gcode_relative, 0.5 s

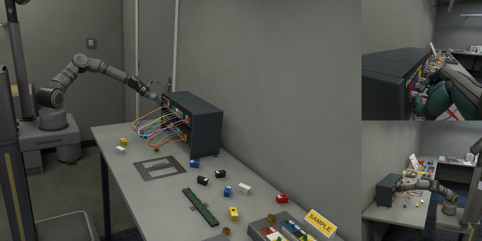R 642 -92 187, 67 -19 -72, -11 -98 16, 3, tips 15 26 91, 16 47 93, 5 36 62. Base. Camera -9 -1533 706, 44 82 -36, 89 -46 5

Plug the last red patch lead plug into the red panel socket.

G91 G1 X0.0 Y0.0 Z0.0 A0.0 B0.0 C0.0 S0.0
M100 (thumb) 1.7 15.8 -9.6
M100 (index) 2.8 -12.4 -9.3
M100 (middle) 0.0 0.0 -5.1
